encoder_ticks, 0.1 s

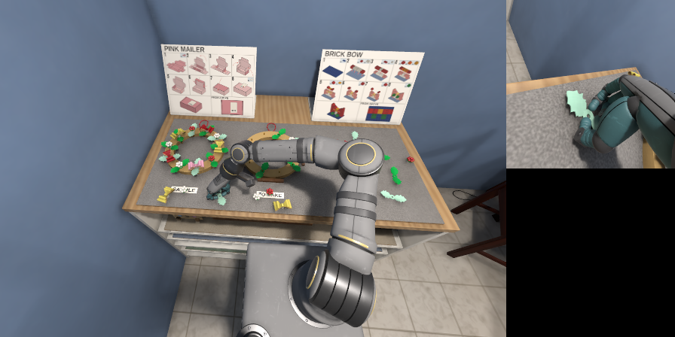R joints 23 71 74 105 -41 46 -58, 339 303 856, 0 0 -100, -46 89 0, 6, tips 15 26 90, 15 52 91, 5 36 58. Torso joints 541. Base. Camera 12 163 1503, 58 3 -81, 6 -100 0
2308,2851,2891,3247,1577,2566,1384,6,15,26,90,15,52,91,5,36,58,541,0,0,2048

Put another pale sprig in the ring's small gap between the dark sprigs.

2308,2852,2890,3248,1576,2566,1383,2,15,28,90,16,49,91,5,36,57,541,0,0,2048
